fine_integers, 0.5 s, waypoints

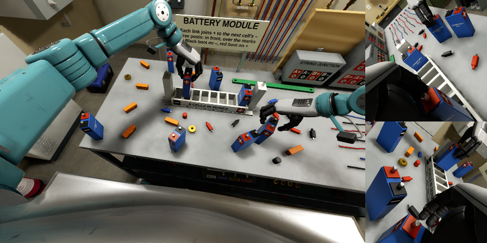R 404 -267 113, 0 0 -100, 47 88 0, 43, tips 15 18 124, 24 75 125, 6 76 125. L 559 47 148, 0 3 -100, 3 100 3, 24, tips 15 -26 124, 24 -66 125, 7 -66 125. Base. Camera 119 9 540, 51 7 -86, 14 -99 0
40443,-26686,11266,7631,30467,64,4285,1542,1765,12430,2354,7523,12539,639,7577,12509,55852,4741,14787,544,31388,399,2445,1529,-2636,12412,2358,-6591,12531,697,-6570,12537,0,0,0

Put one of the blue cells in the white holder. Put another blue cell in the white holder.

40443,-26686,8866,7586,30501,-98,2628,1552,2585,12433,2353,6560,12540,637,6614,12510,55785,4738,14951,543,31381,401,995,1746,-4873,11698,2235,-5608,12196,608,-5289,12014,1,1,0
